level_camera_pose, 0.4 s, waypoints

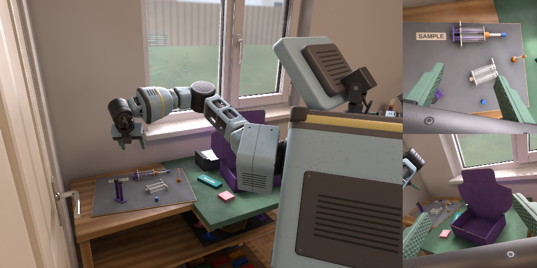R 580 305 993, -83 7 56, 56 4 83, 110. L -269 450 1028, 3 85 53, 100 -5 2, 69. Base. Camera 1484, 0 36 93, 100 -1 0
R645576498417507556556504583110 L433612507503585553600495502069 B500500500

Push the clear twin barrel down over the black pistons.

L444615513527582551591496459069
